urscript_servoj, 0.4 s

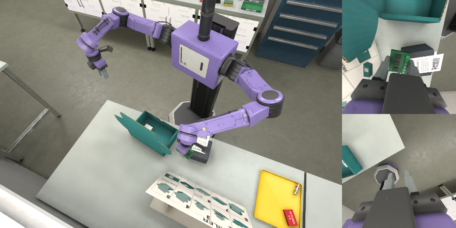R joints 125 58 69 91 -29 -124 74, 516 -339 245, 0 -2 -100, 0 -100 2, 30. L joints 123 49 54 95 -42 -95 -24, 533 273 130, 0 1 -100, -100 -1 0, 49. Torso joints 700. Base. Camera 781 415 958, -38 -35 -86, -65 76 -2
servoj([2.1873, 1.0200, 1.2096, 1.5862, -0.5119, -2.1714, 1.2955]) # right
rq_move(174) # right
servoj([2.1431, 0.8581, 0.9436, 1.6615, -0.7287, -1.6517, -0.4148]) # left
rq_move(122) # left
set_torso([0.700])
set_base([0.000, 0.000, 0.0000])

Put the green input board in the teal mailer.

servoj([2.1871, 1.0204, 1.2099, 1.5855, -0.5118, -2.1711, 1.2945]) # right
servoj([2.0852, 0.5422, 0.9968, 1.5569, -0.6501, -1.5681, -0.1966]) # left
rq_move(143) # left
set_base([0.000, 0.000, -0.0002])
